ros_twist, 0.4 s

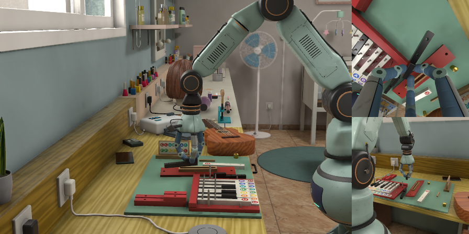R 447 15 91, 1 0 -100, 28 -96 0, 18, tips 0 -18 146, 15 8 146, -14 9 145. Base. Camera 371 1483 521, 8 -98 -20, -100 -8 -1

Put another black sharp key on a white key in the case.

twist: {linear: {x: -0.204, y: 0.113, z: 0.033}, angular: {x: -0.01, y: 0.01, z: -0.48}}
gripper: {position: 0.003}
thumb: {thumb_x: 0.000, thumb_y: 0.000, thumb_z: 0.000}
index: {index_x: 0.000, index_y: 0.000, index_z: 0.000}
middle: {middle_x: 0.000, middle_y: 0.000, middle_z: 0.000}
cmd_vel: {linear: {x: 0.000, y: 0.000}, angular: {z: 0.000}}
